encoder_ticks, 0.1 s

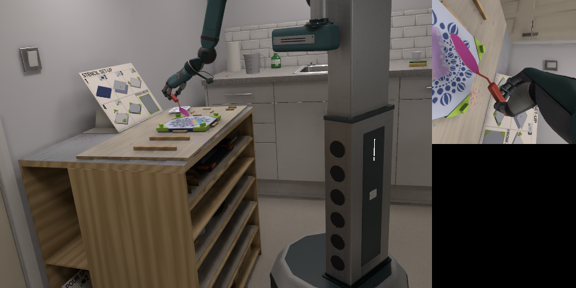R joints -41 58 106 -38 -59, 541 388 986, 69 -8 -72, 11 99 -1, 13, tips 16 33 124, 24 60 125, 7 60 125. Torso joints 842. Base. Camera -869 1216 1227, 77 -57 -28, -61 -79 -9
1584,2704,3249,1616,1381,13,16,33,124,24,60,125,7,60,125,842,0,0,2048

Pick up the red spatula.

1584,2740,3221,1634,1416,0,17,52,118,22,51,122,5,51,121,842,0,0,2048
